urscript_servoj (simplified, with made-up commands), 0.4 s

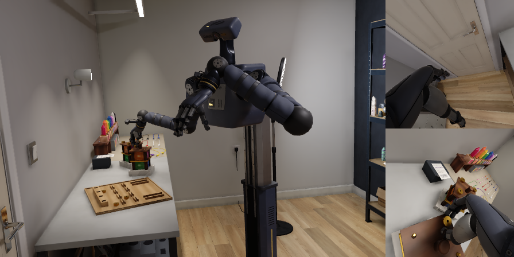R joints -17 39 64 78 15 -72 31, 182 -815 179, -1 -1 -100, 5 -100 1, 30, tips 15 24 124, 24 69 125, 6 70 126, -9 40 63, -22 39 58. L joints 41 63 -13 129 64 -100 40, 456 320 436, 0 0 -100, -100 0 0, 96, tips 15 12 123, 21 -106 124, 4 -106 125, -13 -107 122, -28 -104 102. Torso joints 910. Base. Camera 1071 1307 625, -52 -84 -16, -84 54 -6
right: servoj([-0.3052, 0.6877, 1.1101, 1.3542, 0.2533, -1.2483, 0.5404])
right: rq_move(175)
right: set_thumb([0.015, 0.024, 0.124])
right: set_index([0.024, 0.069, 0.125])
right: set_middle([0.006, 0.070, 0.126])
right: set_ring([-0.009, 0.040, 0.063])
right: set_little([-0.022, 0.039, 0.058])
left: servoj([0.7073, 1.1073, -0.2224, 2.2446, 1.1154, -1.7475, 0.7009])
left: rq_move(0)
left: set_thumb([0.015, 0.012, 0.123])
left: set_index([0.021, -0.106, 0.124])
left: set_middle([0.004, -0.106, 0.125])
left: set_ring([-0.013, -0.107, 0.122])
left: set_little([-0.028, -0.104, 0.102])
set_torso([0.910])
set_base([0.000, 0.000, 0.0000])

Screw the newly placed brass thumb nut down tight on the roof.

right: servoj([-0.5011, 0.7862, 1.2064, 1.1336, 1.0200, -1.0789, -0.4625])
right: set_thumb([0.015, 0.025, 0.124])
right: set_middle([0.006, 0.069, 0.126])
right: set_ring([-0.009, 0.040, 0.066])
right: set_little([-0.021, 0.039, 0.059])
left: servoj([0.7087, 1.1053, -0.2257, 2.2432, 1.1121, -1.7475, 0.7004])
set_base([0.000, 0.000, 0.0001])
